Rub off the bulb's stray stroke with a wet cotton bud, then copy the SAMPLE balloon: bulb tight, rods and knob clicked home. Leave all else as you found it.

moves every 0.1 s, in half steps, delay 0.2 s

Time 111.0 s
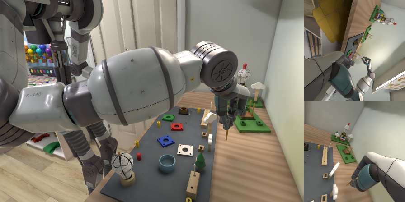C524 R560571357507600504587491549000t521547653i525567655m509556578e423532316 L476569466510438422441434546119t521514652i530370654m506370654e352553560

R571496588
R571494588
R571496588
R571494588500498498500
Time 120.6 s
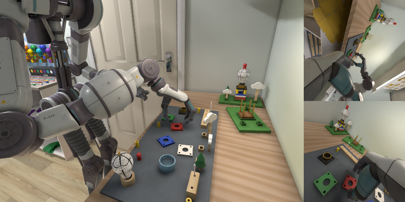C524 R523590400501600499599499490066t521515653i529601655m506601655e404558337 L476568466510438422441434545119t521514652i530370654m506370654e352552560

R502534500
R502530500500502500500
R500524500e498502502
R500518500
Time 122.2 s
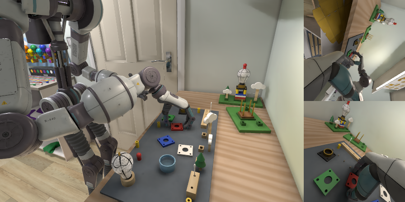C524 R523597400501600500599499489060t521515654i529599655m506593654e402559338 L476569466510438422441434545119t521514652i530370654m506370654e352552560

Rt500501500i500495500m500495500
Ri500494500m500495500
Rm500495500
Rm500495500
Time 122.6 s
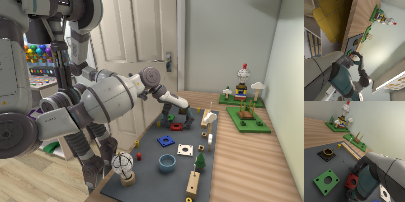C524 R523597400501600500599499489057t521514654i529598655m506587654e402559338 L476569466510438422441434545119t521514652i530370654m506370654e352552560

Ri500493500m500495500
Rm499500500
Rm500501500
Ri500492499
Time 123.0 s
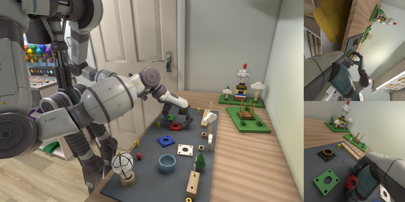C524 R523597400501600500599499489055t521514654i529596655m506582655e402559338 L476569466510438422441434545119t521514652i530370654m506370654e352552560

Ri500491499
hold
R498508500i500493500
hold
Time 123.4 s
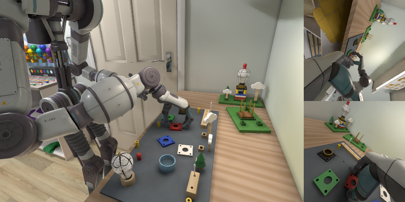C524 R523597400501600500599499489052t521515654i529591655m506584655e402559338 L476569466510438422441434545119t521514652i530370654m506370654e352552560

Ri500493500
Ri501491499
Ri501490499
Ri500490499
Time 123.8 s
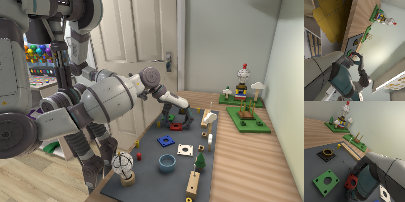C524 R524597400502600500599498489051t521515654i529589656m506584655e402559338 L476569466510438422441434545119t521514652i530370654m506370654e352552560

Ri500490499
Ri500490499
Ri500489499
Ri500488499
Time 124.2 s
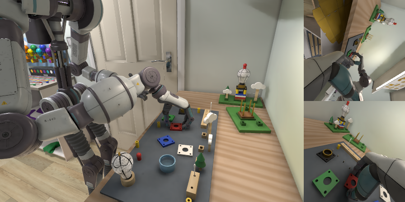C524 R524597400502600500599498488050t521515654i530586656m506584655e402559338 L476569466510438422441434545119t521514652i530370654m506370654e352552560

Rt500507499i500492497m500498499
Rt501511499i500490497m500497499
Rt501514499i500489496m500496499
Rt501512499
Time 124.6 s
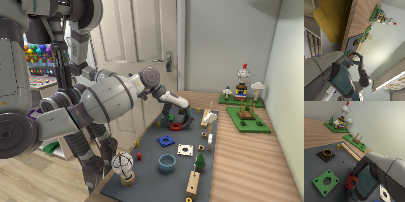C524 R524597400502600500599498488047t521516653i530584656m506583654e402559338 L476569466510438422441433545119t521514652i530370654m506370654e352552560

Rt501510499m500497499
Ri499490498
Rt501508499i499491498
hold
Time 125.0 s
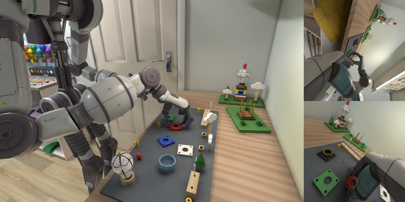C524 R523597400501600500599499489046t521517653i530584655m506583654e402559338 L476569466510438422441434545119t521514652i530370654m506370654e352552560

hold
R498504500
R498500498
R498494498
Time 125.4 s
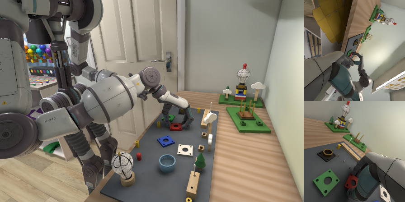C524 R523597400501600500599499489046t521516653i530584655m506583654e402559338 L476568466510438422441434545119t521514652i530370654m506370654e352552560

R500490498
R500494500t501508500m500498500
Rt500505500i500496499m500498500
Rt500505500i500496500m500497500
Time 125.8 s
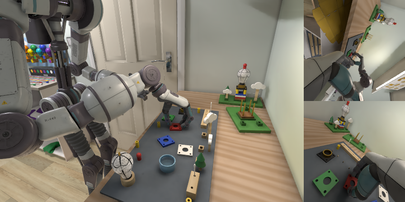C524 R523596400500600500599499489034t522523652i529576654m506580654e403559338 L476568466510438422441434546119t521514652i530370654m506370654e352553560

Rt500505500i500495500m500497500
Rt500506499i500495499
hold
hold
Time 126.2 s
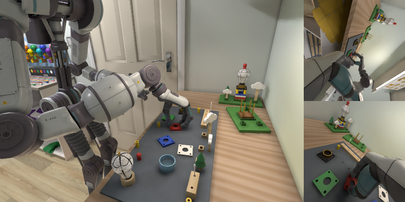C524 R523596400500600500599499489030t522525653i529574654m506579654e403559338 L476568466510438422441434546119t521514652i530370654m506370654e352553560

Rt501509499i500495499m500497499
Rt501511499i500494498
Rt501512498m500496498
Ri500493497
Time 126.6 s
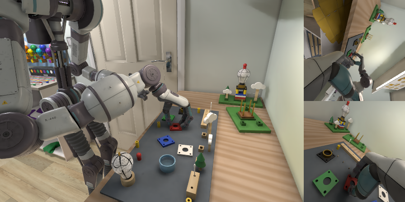C524 R523596400500600499599499489030t521525653i530573654m506579654e403559338 L476568466510438422441434546119t521514652i530370654m506370654e352553560

hold
hold
R500494500
R500488500
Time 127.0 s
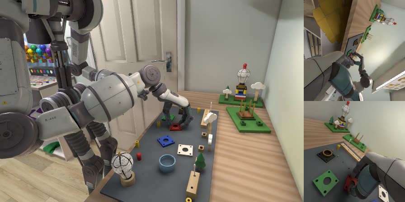C524 R523596400500600500599500489030t521525653i530573654m506579654e403559338 L476568466510438422441434545119t521514652i530370654m506370654e352552560

R500484500
R500488500
hold
R500498500
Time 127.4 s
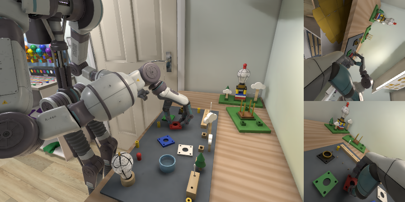C524 R523593400501600500599499489030t521525653i530573654m506579654e403559337 L476568466510438422441434546119t521514652i530370654m506370654e352552560

hold
hold
hold
R502480500
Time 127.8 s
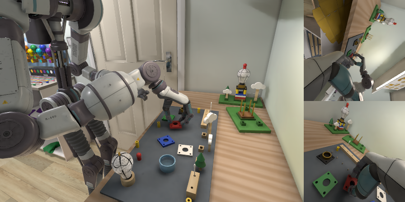C524 R523592400500600500599500489030t521525653i530573654m506579654e404558337 L476568466510438422441434545119t521514652i530370654m506370654e352552560

R510460501500502500500
R537456509500508500500
R564472519500516502500
R587482526498522500500e587506560
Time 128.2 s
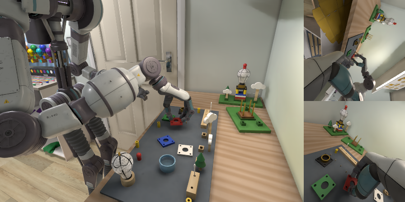C524 R525587400501600500599499488030t521525653i530573654m506578654e405558337 L476568466510438422441434546119t521514652i530370654m506370654e352553560

R599488528498524500500
R605492528498526500500
R601496526500526500500
R582506521500520498500
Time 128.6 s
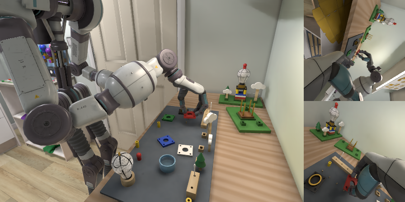C524 R543584405500600499596500472030t521525653i530573654m506579654e422559349 L476568466510438422441434546119t521514652i530370654m506370654e352553560

R559518514498514498500
R531530508498508498500
R512530504
R502520500
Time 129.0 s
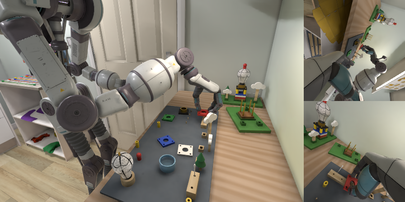C524 R559586409499600499592500460030t521525653i530573654m506579654e436558362 L476569466510438422441434546119t521514652i530370654m506370654e352552560

R498508498
hold
R500502500
hold
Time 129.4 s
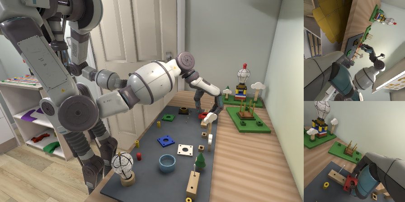C524 R559589409500600499591499459030t521525653i530573654m506579654e436559364 L476568466510438422441434545119t521514652i530370654m506370654e352552560

hold
hold
R500502500500502500500e503498496
R502504498502506500500
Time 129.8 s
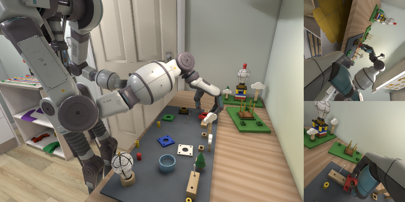C524 R559589409500600499591499459030t521525653i530573654m506579654e436559364 L476569466510438422441434545119t521514652i530370654m506370654e352552560

R504506499502508502500
R504506499502506502500
R502506498500504502500
R500508498
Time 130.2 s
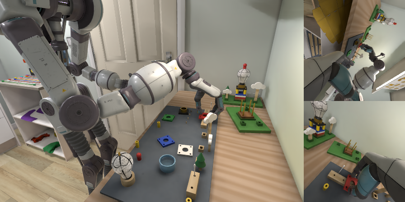C524 R560590409500600500590501456030t521525653i530573654m506579654e437559364 L476568466510438422441434545119t521514652i530370654m506370654e352552560

R500506500500502500500
R500506498
hold
R500500500
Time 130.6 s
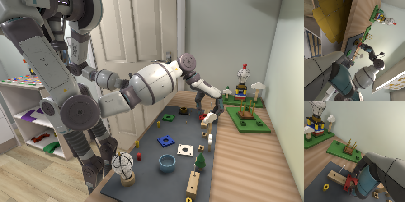C524 R560591409499600500589501454030t521525653i530573654m506579654e437559365 L476568466510438422441434545119t521514652i530370654m506370654e352552560

hold
hold
hold
hold
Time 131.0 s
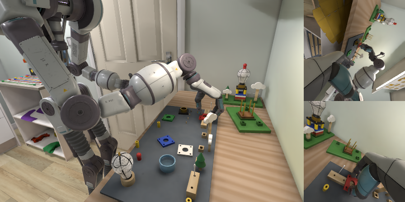C524 R560591409499600500589501454030t521525653i530573654m506579654e437559366 L476569466510438422441433545119t521514652i530370654m506370654e352552560

hold
Rt501512498i500494498
Rt501507499i500502500m500502500
Rt500499500i500516501m500512500
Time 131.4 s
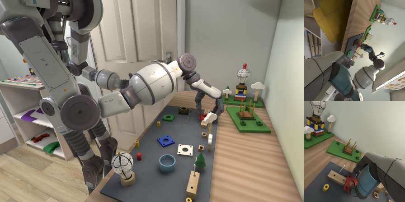C524 R560591409499600500589501454030t521525653i530573654m506579654e437559366 L476569466510438422441434545119t521514652i530370654m506370654e352552560

Rt500492500i500523501m500518500
Ri500523501m500517501
Ri500513500m500510500
Rt500497500m500504500
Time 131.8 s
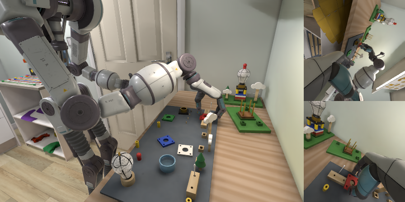C524 R560591409499600500589501454050t521522653i530591655m506593654e437559366 L476569466510438422441434545119t521514652i530370654m506370654e352552560

Ri500501500
hold
hold
hold
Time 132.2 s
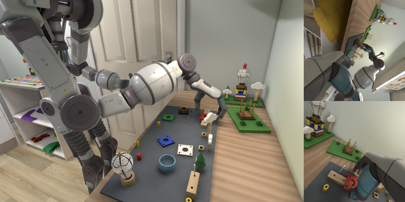C524 R560591409499600500589501454062t521517653i530599655m506599654e437559366 L476569466510438422441434545119t521514652i530370654m506370654e352552560

hold
hold
hold
hold
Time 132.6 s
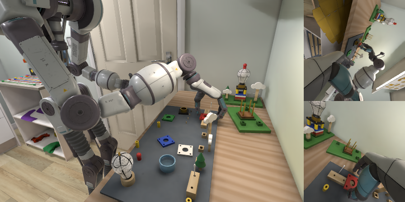C524 R560591409499600500589501454062t521517653i530599655m506599654e437559366 L476569466510438422441434545119t521514652i530370654m506370654e352552560

hold
hold
R496508501500496498500
R491514505498494498500
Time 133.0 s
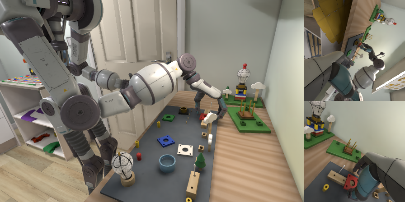C524 R560591409499600500589501454062t521517653i530599655m506599654e437559366 L476569466510438422441434545119t521514652i530370654m506370654e352552560

R489518505498492498500
R491512505
R494508503500496500500
hold
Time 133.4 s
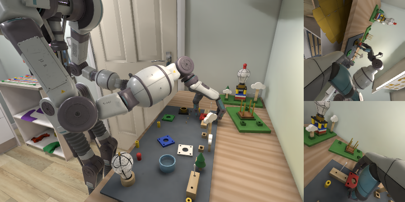C524 R559594409501600499591499458062t521517653i530599655m506599654e435560365 L476569466510438422441434545119t521514652i530370654m506370654e352552560

hold
Rt500502500i500498500m500498500
Rt500506500i500495500m500495500
Ri500495500
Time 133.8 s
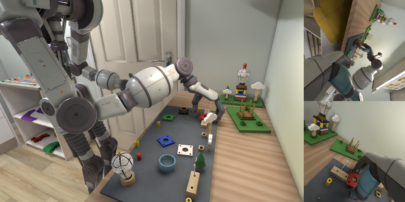C524 R558594410500600499591499459062t521517653i530599655m506599654e434560364 L476568466510438422441434545119t521514652i530370654m506370654e352552560

Ri500495500m500495500
Rt500504500i500494500m500495500
Ri500494500m500495500
Rt500499500i500499500m501500500
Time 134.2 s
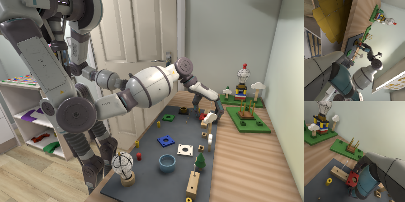C524 R558594410500600500591499459051t521522653i530593655m506593654e434560364 L476569466510438422441434545119t521514652i530370654m506370654e352552560

Rt500503500i500498500m500500499
Rt501508499i500496499m500499499
Rt501510499i500494499m500497500
hold
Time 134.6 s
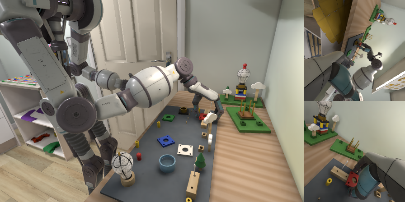C524 R558594410500600500591499459049t521522653i530591655m506592654e434560364 L476569466510438422441434545119t521514652i530370654m506370654e352552560

Rt501510499i500493499m500496500
Rm500496499
hold
hold
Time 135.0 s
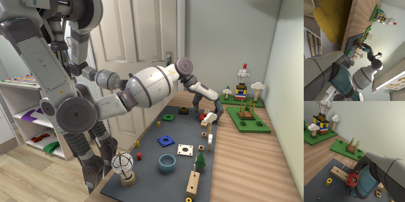C524 R558594410500600499591499459047t521523653i530591655m506591655e434560364 L476569466510438422441434545119t521514652i530370654m506370654e352552560

R502476500
R508450499
R530428500500496498500
R554428503500492500500
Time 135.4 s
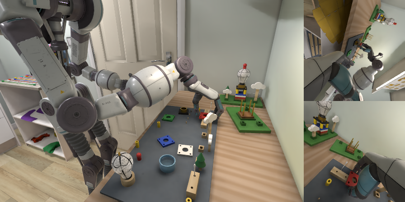C524 R558591410501600500591499459047t521523653i530591655m506591654e435560364 L476569466510438422441433545119t521514652i530370654m506370654e352552560

R578436503500488500500e574454506
R595448501500486500500e580446509
R605460502500484500500
R609462503500484500500
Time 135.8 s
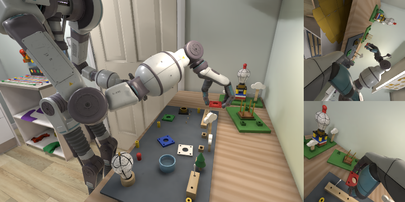C524 R571577410501600499594499465047t521523653i530591655m506591654e445554365 L476568466510438422441434546119t521514652i530370654m506370654e352553560

R609468503500482498500
R607476502500484498500
R591492502500486498500
R568508501501490496500
